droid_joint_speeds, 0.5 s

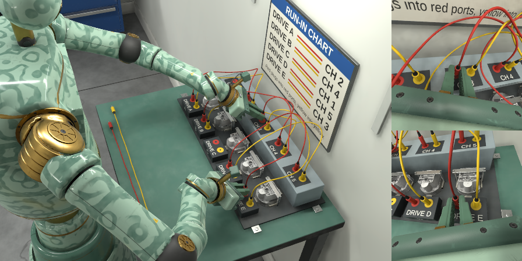R joints 60 54 -96 110 8 -53 -77, 517 -214 59, 78 20 -59, 24 -97 0, 11. L joints 65 11 -77 64 31 -46 -115, 684 14 104, 76 -28 -59, -34 -94 0, 11. Torso joints 357. Base. Camera 124 -855 1052, 25 66 -71, 94 -35 0

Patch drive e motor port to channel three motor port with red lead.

[-0.06, -0.05, 0.00, -0.11, -0.10, 0.07, 0.04, 1.00, -0.02, -0.06, -0.03, -0.15, -0.06, 0.12, -0.02, 1.00, -0.001, 0.000, 0.000, 0.000]
